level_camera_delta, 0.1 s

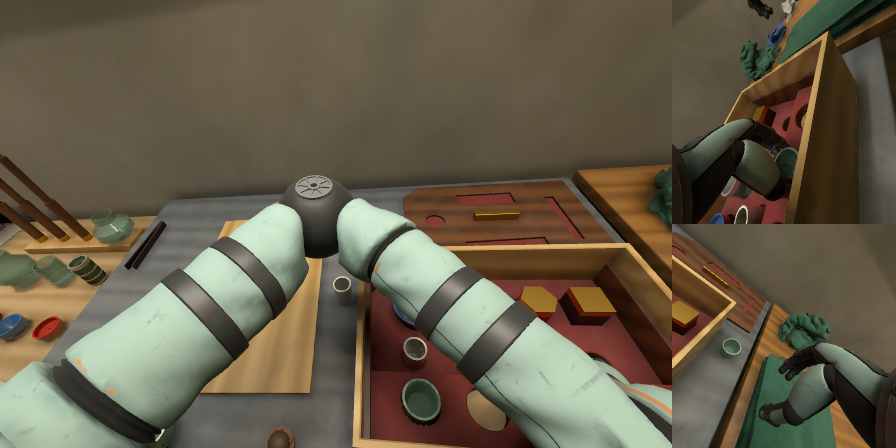R 482 294 95, 1 100 0, 41 0 91, 46, tips 13 10 104, 18 69 105, 3 69 105. L 215 404 85, -3 100 3, -71 0 -71, 38, tips 14 -12 104, 18 -62 105, 3 -63 105. Base. Head 25 28. Camera 466, -9 68 72, 99 13 0

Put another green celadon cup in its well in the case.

R500500500500500500500t500500500i500500500m500500500 L500500500500500500499t500501500i500499500m500499500 B500500500
